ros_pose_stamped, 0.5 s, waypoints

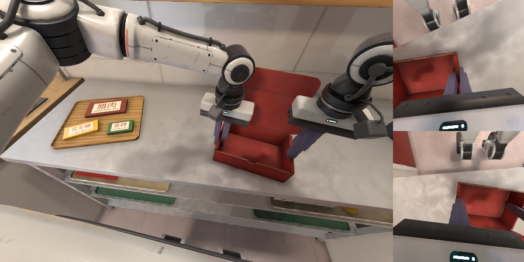R 414 -204 79, 0 0 -100, 15 99 0, 0. L 447 -1 36, 0 1 -100, 15 99 1, 8. Base. Head 12 50. Camera 143 16 437, 63 13 -76, 20 -98 0
right_pose: {position: {x: 0.4145, y: -0.2041, z: 0.0790}, orientation: {x: 0.076, y: 0.997, z: 0.000, w: 0.001}}
right_gripper: {position: 0.0000}
left_pose: {position: {x: 0.4470, y: -0.0015, z: 0.0356}, orientation: {x: 0.077, y: 0.997, z: 0.003, w: 0.001}}
left_gripper: {position: 0.0084}
base: {forward: 0.0000, left: 0.0000, turn_left: 0.000}
head: {pan: 0.201, tilt: 0.873}

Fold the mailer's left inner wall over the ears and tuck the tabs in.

right_pose: {position: {x: 0.4152, y: -0.2052, z: 0.0641}, orientation: {x: 0.077, y: 0.997, z: 0.001, w: -0.001}}
left_pose: {position: {x: 0.4481, y: -0.0012, z: 0.0270}, orientation: {x: 0.077, y: 0.997, z: -0.002, w: 0.002}}
left_gripper: {position: 0.0087}
